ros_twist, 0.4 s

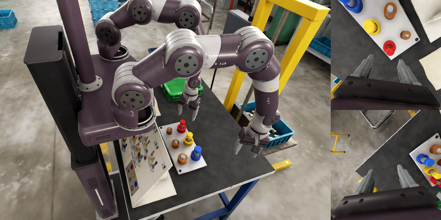R 484 -301 980, 0 -1 -100, -87 50 -1, 63. L 367 13 920, 0 -2 -100, -65 76 -1, 68. Base. Camera -13 -615 1660, 27 66 -70, 94 -33 5

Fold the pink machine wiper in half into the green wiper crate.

right_twist: {linear: {x: 0.000, y: 0.001, z: 0.000}, angular: {x: 0.00, y: 0.00, z: 0.00}}
right_gripper: {position: 0.063}
left_twist: {linear: {x: 0.054, y: 0.115, z: -0.103}, angular: {x: 0.00, y: 0.00, z: 0.00}}
left_gripper: {position: 0.068}
cmd_vel: {linear: {x: 0.000, y: 0.000}, angular: {z: 0.000}}
